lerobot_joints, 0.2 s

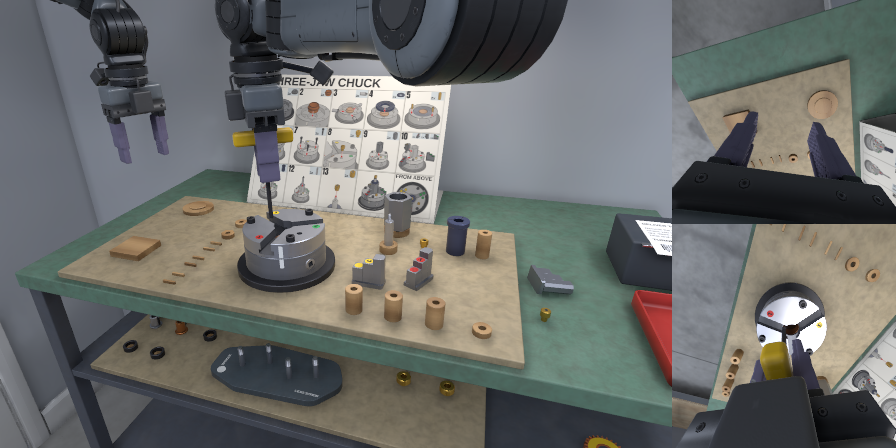R joints -9 5 -45 105 -28 -96 -52, 235 16 182, 0 -2 -100, 82 57 -1, 22. L joints 18 56 -50 101 -68 -37 0, 330 330 160, 0 0 -100, 91 -40 0, 62. Torso joints 786. Base. Camera -302 -285 382, 85 31 -43, 33 -94 -2
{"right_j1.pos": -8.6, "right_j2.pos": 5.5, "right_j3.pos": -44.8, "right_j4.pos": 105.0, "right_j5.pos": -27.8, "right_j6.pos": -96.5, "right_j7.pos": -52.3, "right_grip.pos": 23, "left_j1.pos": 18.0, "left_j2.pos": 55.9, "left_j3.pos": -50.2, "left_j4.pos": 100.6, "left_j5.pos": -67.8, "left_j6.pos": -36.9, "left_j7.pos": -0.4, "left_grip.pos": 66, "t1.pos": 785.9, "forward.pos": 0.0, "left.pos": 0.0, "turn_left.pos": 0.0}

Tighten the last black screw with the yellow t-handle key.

{"right_j1.pos": -7.0, "right_j2.pos": 3.1, "right_j3.pos": -43.8, "right_j4.pos": 102.1, "right_j5.pos": -35.5, "right_j6.pos": -96.2, "right_j7.pos": -73.4, "right_grip.pos": 13, "left_j1.pos": 18.0, "left_j2.pos": 55.9, "left_j3.pos": -50.1, "left_j4.pos": 100.6, "left_j5.pos": -67.8, "left_j6.pos": -36.9, "left_j7.pos": -0.4, "left_grip.pos": 66, "t1.pos": 785.6, "forward.pos": 0.0, "left.pos": 0.0, "turn_left.pos": 0.0}
